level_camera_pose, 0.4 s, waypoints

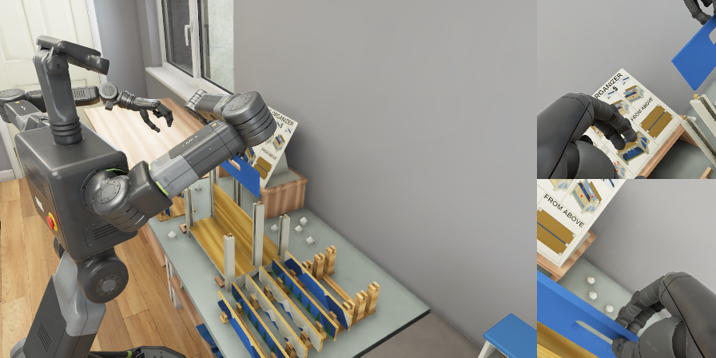R -95 536 1108, 4 100 2, 84 -4 54, 4, tips 15 40 124, 23 58 125, 6 58 125, -10 40 59, -20 37 55. L -383 536 1346, 50 87 2, -87 50 -4, 36, tips 15 -21 124, 24 -72 126, 6 -72 125, -10 -40 66, -21 -39 60. Base. Camera 1719, 2 49 87, 100 -4 0
R476634527504600502584496554004t500500500i500500500m500500500r500500500l500500500 L404634586550587502413550496036t500500500i500500500m500500500r500500500l500500500 B500500500

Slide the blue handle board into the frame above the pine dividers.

R476636527503600503583496555000t502522491i498489496m499489494r500500499l501500500
